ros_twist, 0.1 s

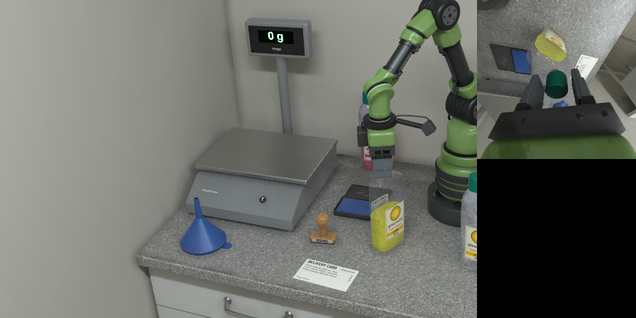R 250 51 216, -1 0 -100, 40 91 0, 48. Camera 895 1285 1010, -23 -85 -47, -94 32 -12

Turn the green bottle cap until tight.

twist: {linear: {x: 0.000, y: 0.000, z: 0.000}, angular: {x: 0.02, y: 0.02, z: 0.09}}
gripper: {position: 0.009}
